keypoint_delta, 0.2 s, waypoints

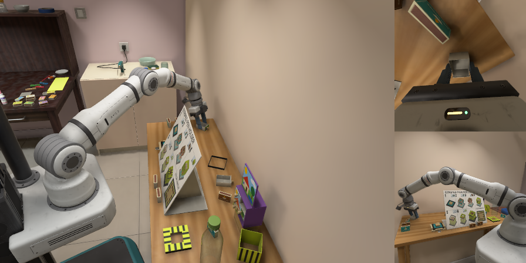R 50 712 1157, 27 94 -19, 56 1 83, 42. Base. Camera 734, 2 55 84, 100 -3 0

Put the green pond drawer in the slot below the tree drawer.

R500492499502501504497501497 B500500500
